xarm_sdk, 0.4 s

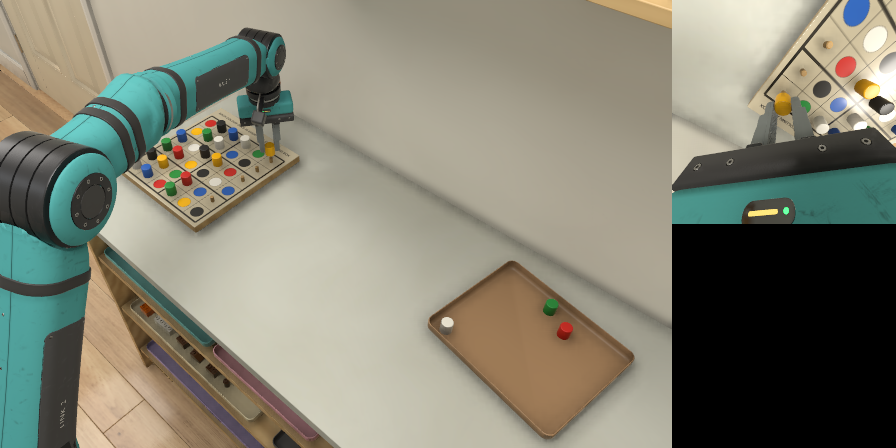R 687 572 66, 0 0 -100, -96 27 0, 20. Camera 364 -394 886, 31 61 -73, 89 -45 0
arm.set_servo_cartesian([687.4, 572.1, 66.0, -180.0, -0.2, -105.8])
arm.set_gripper_position(158)

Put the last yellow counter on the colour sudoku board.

arm.set_servo_cartesian([687.1, 571.8, 53.1, -180.0, -0.2, -105.8])
arm.set_gripper_position(91)
